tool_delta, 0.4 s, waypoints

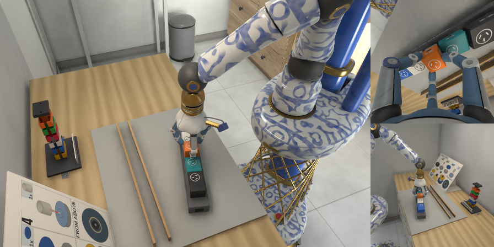R 21 672 580, 0 100 2, -81 1 -59, 45, tips 0 -31 146, 25 15 146, -27 16 146. Base. Camera 768, 0 71 71, 100 0 0

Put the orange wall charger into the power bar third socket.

R500500504500499500486t500514495i485492494m517489493 B500500500
